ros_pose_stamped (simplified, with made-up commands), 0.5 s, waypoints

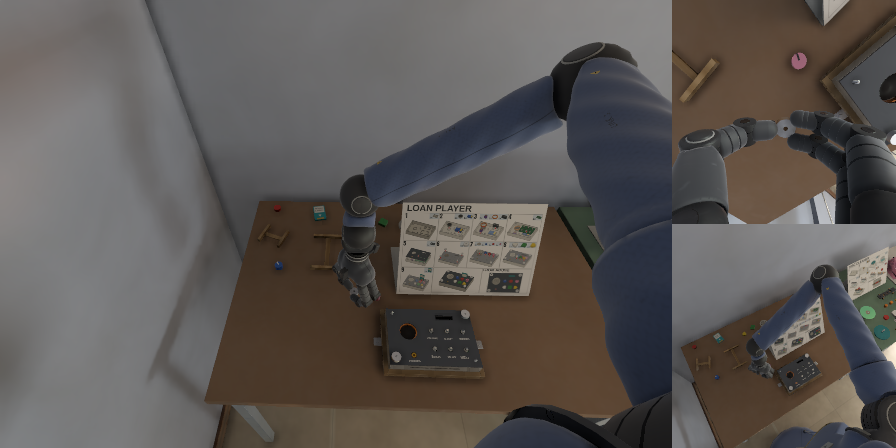R 594 -181 102, 1 0 -100, -88 -48 -1, 12, tips 0 -19 158, 15 16 161, -15 15 160. Base. Camera 135 -25 923, 66 -15 -74, -23 -97 0
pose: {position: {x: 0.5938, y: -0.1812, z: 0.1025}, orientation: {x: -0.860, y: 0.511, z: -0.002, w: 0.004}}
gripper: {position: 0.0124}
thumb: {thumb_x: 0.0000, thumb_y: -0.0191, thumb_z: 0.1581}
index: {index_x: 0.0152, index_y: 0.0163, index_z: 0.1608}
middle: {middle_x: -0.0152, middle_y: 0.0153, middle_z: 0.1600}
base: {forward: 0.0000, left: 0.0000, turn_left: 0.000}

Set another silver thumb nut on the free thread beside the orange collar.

pose: {position: {x: 0.5328, y: -0.2748, z: 0.0853}, orientation: {x: -0.973, y: 0.229, z: 0.001, w: 0.002}}
gripper: {position: 0.0000}
thumb: {thumb_x: 0.0000, thumb_y: -0.0149, thumb_z: 0.1566}
index: {index_x: 0.0152, index_y: 0.0113, index_z: 0.1582}
middle: {middle_x: -0.0152, middle_y: 0.0113, middle_z: 0.1580}
